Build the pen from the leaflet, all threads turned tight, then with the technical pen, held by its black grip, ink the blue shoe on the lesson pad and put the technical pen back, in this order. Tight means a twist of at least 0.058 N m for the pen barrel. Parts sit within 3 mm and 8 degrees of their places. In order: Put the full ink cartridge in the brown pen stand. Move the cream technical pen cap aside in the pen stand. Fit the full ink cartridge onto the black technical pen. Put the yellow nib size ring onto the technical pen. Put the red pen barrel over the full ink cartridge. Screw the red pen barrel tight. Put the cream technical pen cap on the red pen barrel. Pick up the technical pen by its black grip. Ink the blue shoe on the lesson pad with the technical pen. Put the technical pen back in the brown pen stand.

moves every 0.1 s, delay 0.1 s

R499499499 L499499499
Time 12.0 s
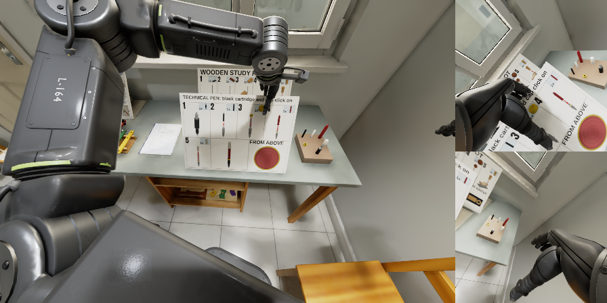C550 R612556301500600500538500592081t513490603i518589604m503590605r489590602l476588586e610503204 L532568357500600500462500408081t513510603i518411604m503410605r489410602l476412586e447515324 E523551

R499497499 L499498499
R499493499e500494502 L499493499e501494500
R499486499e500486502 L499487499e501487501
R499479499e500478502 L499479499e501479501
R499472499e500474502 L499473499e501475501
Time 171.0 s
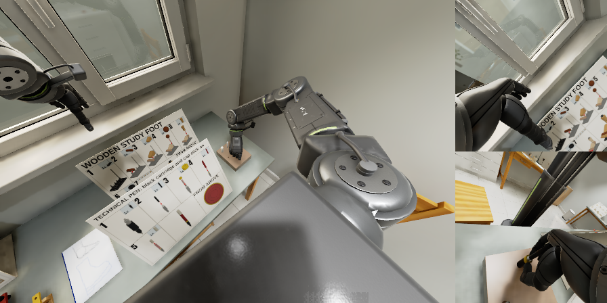C555 R515661357508600503494503400008t515524591i515551592m505537557r491534551l482534546e548567342 L409566324500600500560500420081t513510603i518411604m503410605r489410602l476412586e394513235 E464555

Rt499496500m500500504r500499502
Rt499498499m500500504r500499503l500500501
Rm500500503l500500501
Rr500500502l500500501
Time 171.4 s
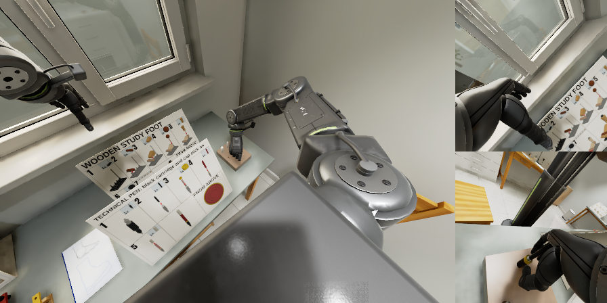C555 R515661357508600503494503400015t514520591i514558592m505537561r491533554l482534547e548567342 L409566324500600500560500420081t513510603i518411604m503410605r489410602l476412586e394513235 E464555

Rl500500501
R500496499l500500501
R499490499
R497482499
R495473499m500500501
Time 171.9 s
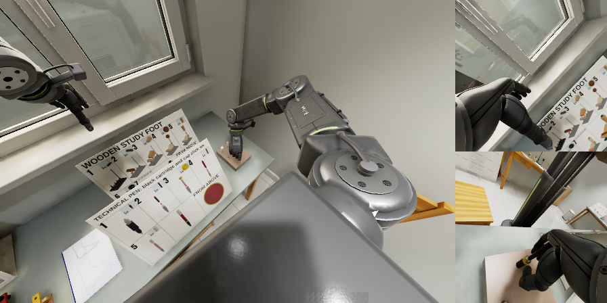C555 R514659357508600503494503400015t514520591i514558592m505537562r491534555l482534549e549565342 L409566324500600500560500420081t513510603i518411604m503410605r489410602l476412586e394513235 E464555

R495465498
R496459498
R497460497e511477501
R498467498e506480501
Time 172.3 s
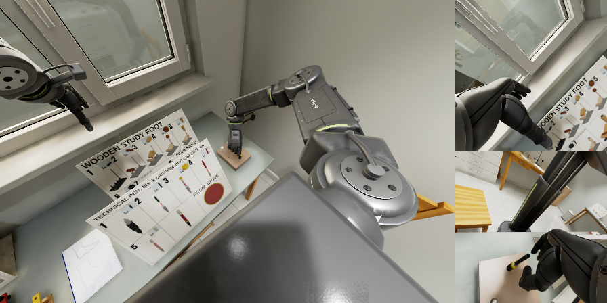C555 R513646357508600503494504400015t514520591i514558592m505537563r491534555l482534549e554558343 L409566324500600500560500420081t513510603i518411604m503410605r489410602l476412586e394513235 E464555

R499478498e504488500
R499488499e501496500
Re499499500
hold
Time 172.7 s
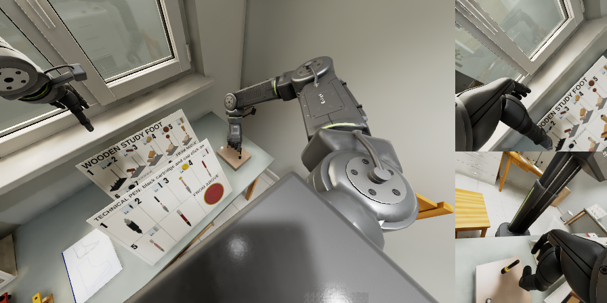C555 R512640356508600503494503400015t514520591i514558592m505537563r491534555l482534549e556554343 L409566324500600500560500420081t513510603i518411604m503410605r489410602l476412586e394514235 E464555

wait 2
R500499498t500500501i499501501
Rt501495507i500508508m499501509
Rt500485513i501519513m498511528
Rt502476512i503525510m499535539
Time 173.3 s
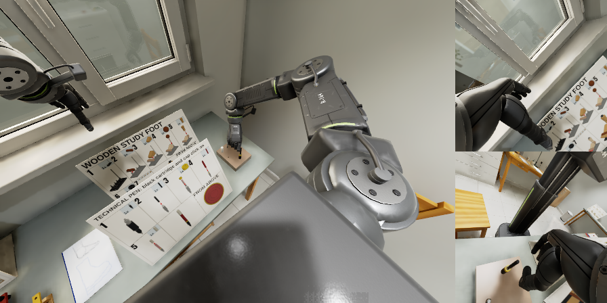C555 R512641356508600503494503400021t514517595i514564598m505537569r491534555l482534549e556554343 L409566324500600500560500420081t513510603i518411604m503410605r489410602l476412586e394513235 E464555

Rt499476505i505520503m500546531
Rt498485500i505510500m502540514l501499501
Rt498493499i503504500m502523502
hold
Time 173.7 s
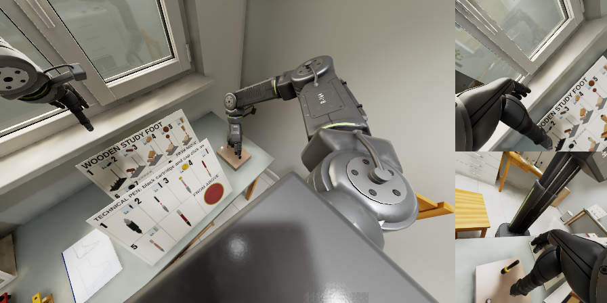C555 R512641356508600503494503400081t513491604i519589604m505584606r491533555l482533549e556554343 L409566324500600500560500420081t513510603i518411604m503410605r489410602l476412586e394513235 E464555

Rm500503499
R500499501500501500500t500507501i500497501m500497500
R498498508500506501500t500513501i500492501m500491500
R496497517500511502500t500515501i500488501m500488500
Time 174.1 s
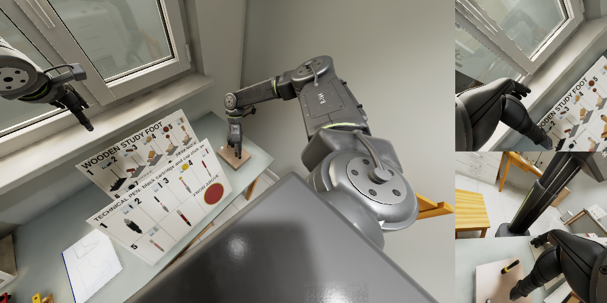C555 R512641357508600503494503400080t513494604i519586605m505587605r491533555l482533550e555554343 L409566324500600500560500420081t513510603i518411604m503410605r489410602l476412586e394513235 E464555

R494497525500516503500t500512500i500492499m500489500
R494497529500518503500t500512500i501496498m500488500
R493496531500520503500t500514500i501495499m500488500
R493496531500520503500t500512500i500489500m500488500
